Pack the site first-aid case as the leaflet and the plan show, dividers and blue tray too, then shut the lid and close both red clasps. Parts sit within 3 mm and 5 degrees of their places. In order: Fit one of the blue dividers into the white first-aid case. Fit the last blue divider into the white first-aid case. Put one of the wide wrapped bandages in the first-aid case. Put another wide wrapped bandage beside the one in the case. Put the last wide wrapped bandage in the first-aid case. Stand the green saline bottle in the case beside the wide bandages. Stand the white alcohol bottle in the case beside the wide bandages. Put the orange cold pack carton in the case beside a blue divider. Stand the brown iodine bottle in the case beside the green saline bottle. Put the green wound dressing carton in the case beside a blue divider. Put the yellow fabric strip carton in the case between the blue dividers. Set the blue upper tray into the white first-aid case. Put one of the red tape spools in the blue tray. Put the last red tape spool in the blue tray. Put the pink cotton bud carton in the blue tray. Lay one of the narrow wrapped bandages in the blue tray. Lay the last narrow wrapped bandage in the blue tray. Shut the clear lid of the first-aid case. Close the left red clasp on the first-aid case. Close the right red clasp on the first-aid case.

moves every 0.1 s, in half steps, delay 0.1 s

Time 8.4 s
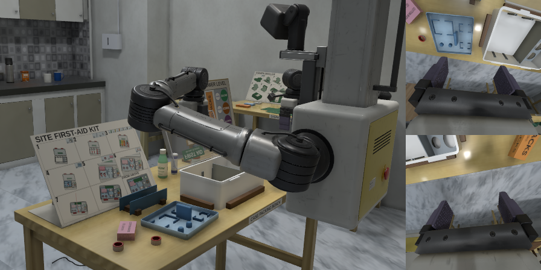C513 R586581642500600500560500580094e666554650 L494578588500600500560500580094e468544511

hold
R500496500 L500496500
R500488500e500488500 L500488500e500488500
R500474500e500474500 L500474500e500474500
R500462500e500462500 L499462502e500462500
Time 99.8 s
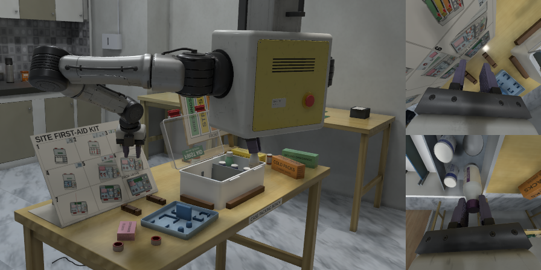C513 R555608647524597490539500592024e611527683 L442603608501594534600500497030e400523531

R498510500
R498512500
R500512500
R500510500
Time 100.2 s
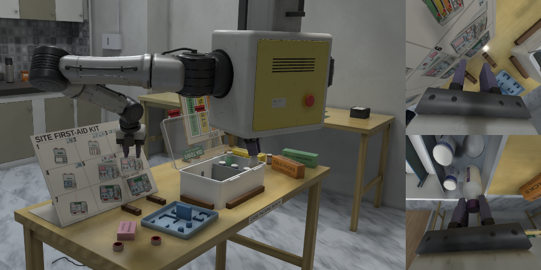C513 R555610647524597490539500592024e610528683 L442603608501594534600500497030e400523531

R500510500
R500510500
R500510500
R500510500
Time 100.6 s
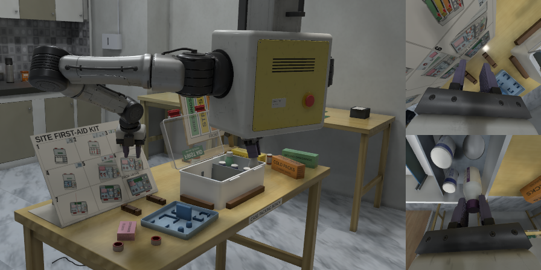C513 R555612647524597490539500592024e609530683 L442603608501594534600500497030e400523531

R500510502
R500510502
R500510500
R500512500
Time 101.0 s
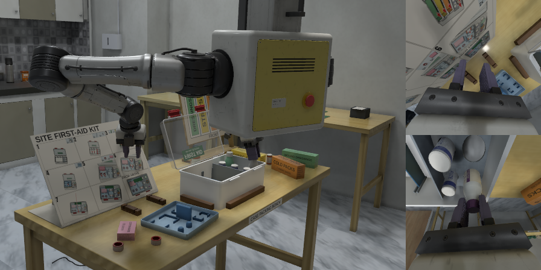C513 R555615647524597490539500592024e609531683 L442603608501594534600500497030e400523531

R500512500
R500510500
R500508500
hold
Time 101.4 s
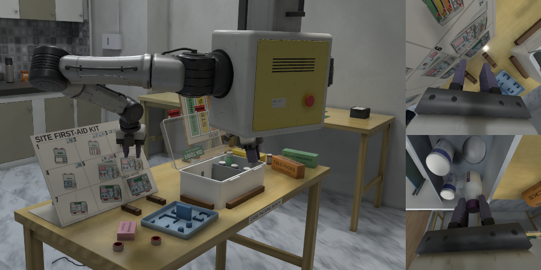C513 R555617647524597490539500592024e608533683 L442603608501594534600500497030e400523531

hold
hold
R500500500500500500510
R500500500500500500507
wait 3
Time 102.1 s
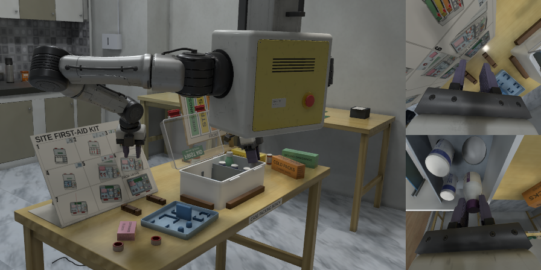C513 R555617647524597490539500592028e608533683 L442603608501594534600500497030e400523531

hold
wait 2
R500494500
R502484500e504486501
R503472503500502500500e510478500
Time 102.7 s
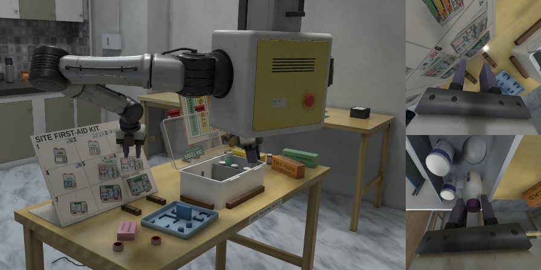C513 R555617647524597490539500592031e608533683 L442603608501594534600500497030e400523531

R508466510500504502500e523474498
R522468526501508502500
R539474543505514503500
R555486561507522506500
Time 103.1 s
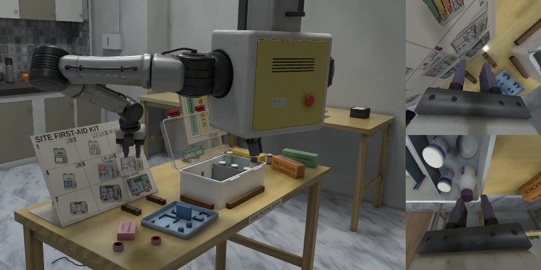C513 R558610651522597490542500591031e613528682 L442603608501594534600500497030e400523531

R566500574508526508537e616506457
R572514582508530510500
R576522583508530510500
R574526584510530509500
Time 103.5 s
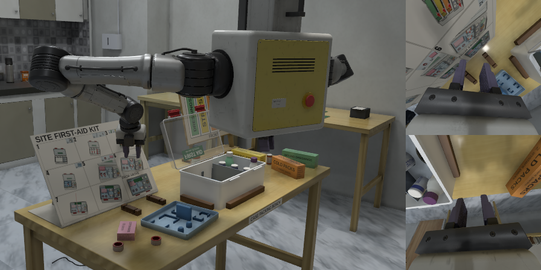C513 R572611666514599491559499581031e635528674 L442603608501594534600500497030e400523531

R574530584510532509500
R572532584510532511500
R574532584510532511500
R567528578508528508500
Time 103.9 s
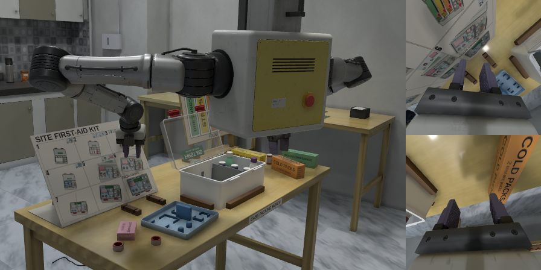C513 R587617684505600495576499565066e650529665 L442603608501594534600500497030e400523531

R557524568509526506500
R541518549507518506500
R527512531503512503500
R513506515
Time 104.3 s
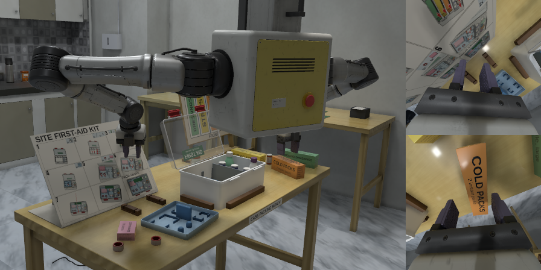C513 R598622696500600499585500552068e655530660 L442603608501594534600500497030e400523531

R503500505502502500500
hold
hold
hold
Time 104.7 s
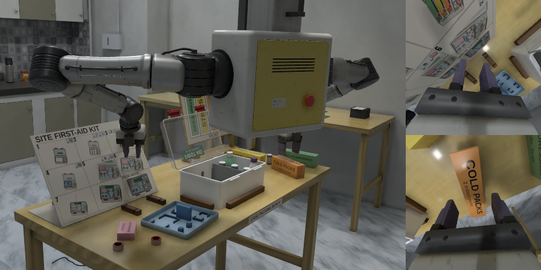C513 R599622697500600500586500551068e655530660 L442603608501594534600500497030e400523531

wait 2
R500508500500500500492
R500518500
R500532500e484502515
R500538498
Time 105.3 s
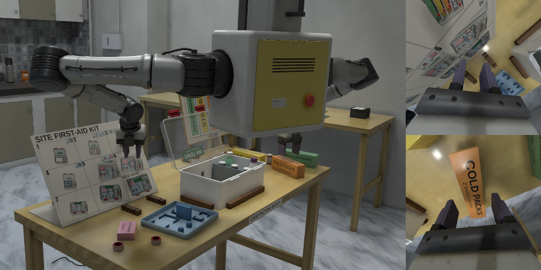C513 R599624698500600500586500551068e655530660 L442603608501594534600500497030e400523531

R500536500
R500532500
R500522500
R500512500
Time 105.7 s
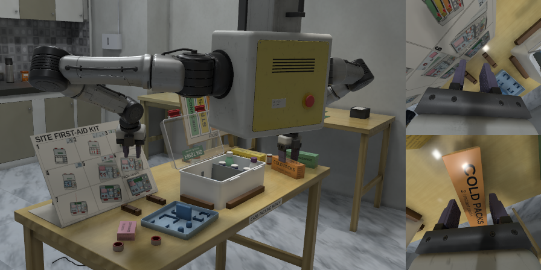C513 R599631697500600500586500551060e651532663 L442603608501594534600500497030e400523531

R500504500
hold
R500500500500500500460
R500500500500500500460
R500500500500500500460
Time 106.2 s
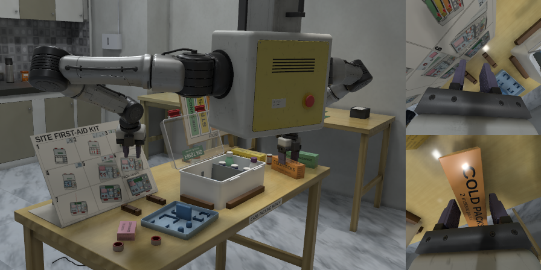C513 R599633698500600500586500551060e650532664 L442603608501594534600500497030e400523531

R500500500500500500460
R500500500500500500460
R500500500500500500490
R500500500500500500490
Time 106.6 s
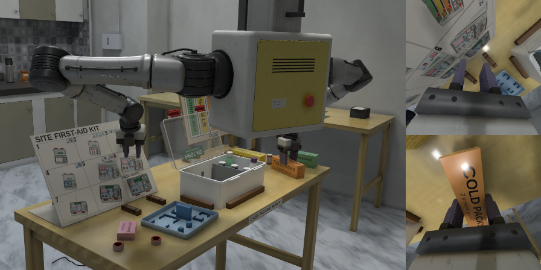C513 R599633698500600500586500551045e650532664 L442603608501594534600500497030e400523531

R500500500500500500490
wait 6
R500496500
R497488497
R488474491
R477458484
R461442474
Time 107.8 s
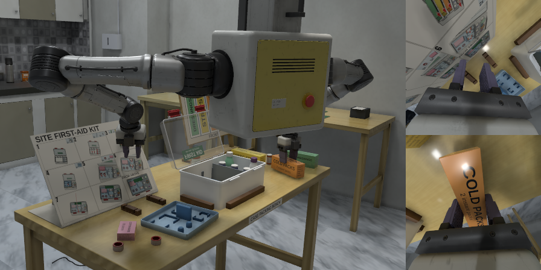C513 R598630697500600500586500551045e651532663 L442603608501594534600500497030e400523531

R448432462500498498500
R435428453
R430426450502498499500
R429426447502498499500e477482519
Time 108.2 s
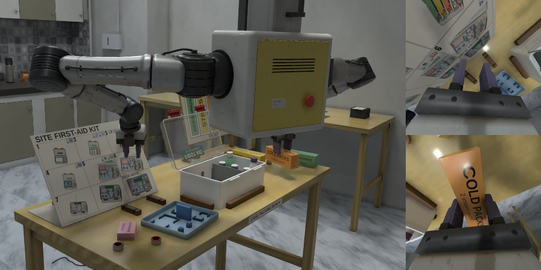C513 R588617689501600501586499551045e653529662 L442603608501594534600500497030e400523531

R429428447
R427438445500496498500
R422448440499494498500
R418462432499490498500
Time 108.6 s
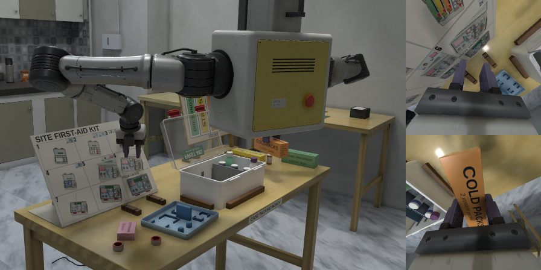C513 R573603678502600502585497553045e647526667 L442603608501594534600500497030e400523531

R416470430498488500500e418490548
R415478427498486500500e406490549
R415478427498486500500e396492546
R413480425498486500500e391496541
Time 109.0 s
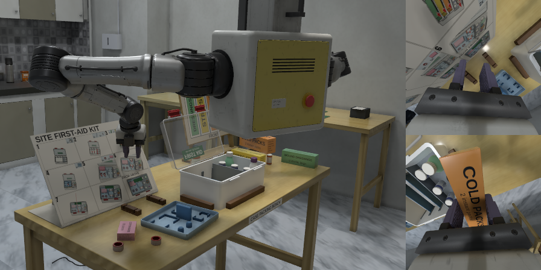C513 R556596664503600502580496559045e631524676 L442603608501594534600500497030e400523531

R415482426498486501500e385494533
R419492428498486500500e380502528
R428504435498486500500e387506517
R440532442500484498500
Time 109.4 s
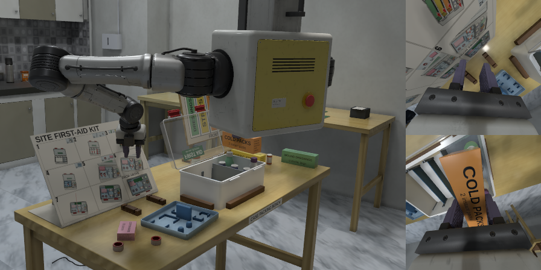C513 R539593648504600501574496567045e607523684 L442603608501594534600500497030e400523531

R454556452504484499500
R466576461504484499500
R475584469504484499500
R484576480504488499500
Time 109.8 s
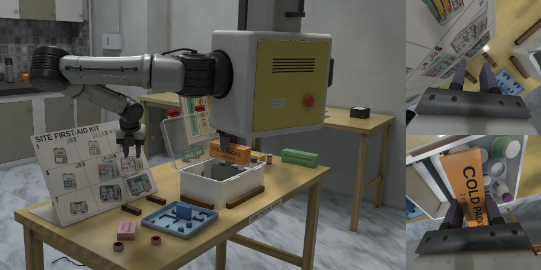C513 R528604638505600504566494575045e587531684 L442603608501594534600500497030e400523531

R489556485504492499500e467536492
R496532493e483518496
R499516498e490506498
hold
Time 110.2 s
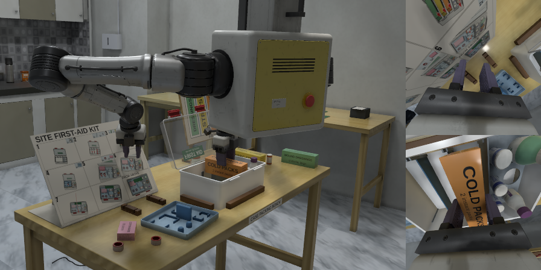C513 R526616634505600506561492579045e579539682 L442603608501594534600500497030e400523531

hold
hold
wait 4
R500506502
R500516502
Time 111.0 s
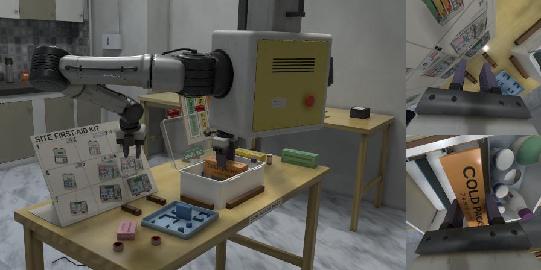C513 R526617634505600507561492579045e579540682 L442603608501594534600500497030e400523531

R498530500
R499540498
R500544500
R502540500
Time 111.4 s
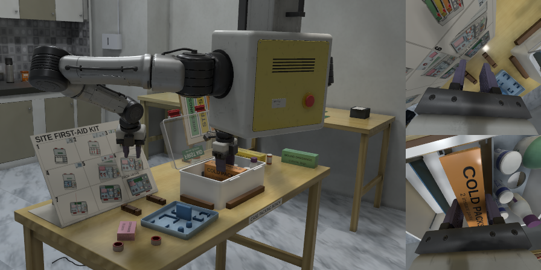C513 R525623634505600506561492579045e578543682 L442603608501594534600500497030e400523531

R500530500
R500520500
R500512500
R500508500
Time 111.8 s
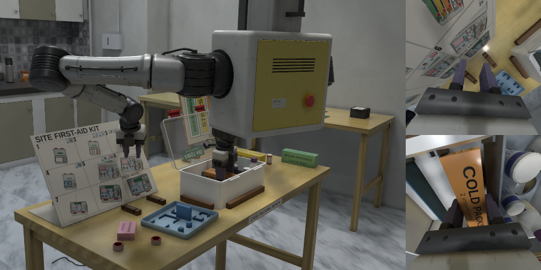C513 R526630634505600507561492579045e578548680 L442603608501594534600500497030e400523531

hold
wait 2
R500500502500500500510
R500500502500500500505
hold
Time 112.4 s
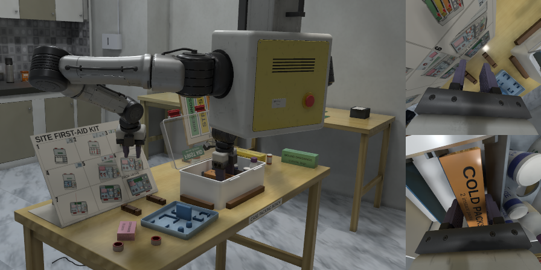C513 R525631634505600506561492579045e578549680 L442603608501594534600500497030e400523531

hold
hold
hold
R500500500502500499500
R502496500510500492500
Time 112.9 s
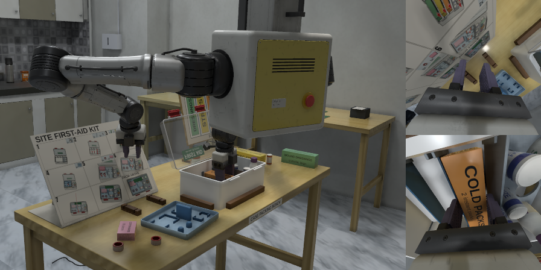C513 R525631634505600506561492579050e578549680 L442603608501594534600500497030e400523531

R502492500518500486500
R500490500523500481500e440488491
R501488502526500480500
R501488504525498482500
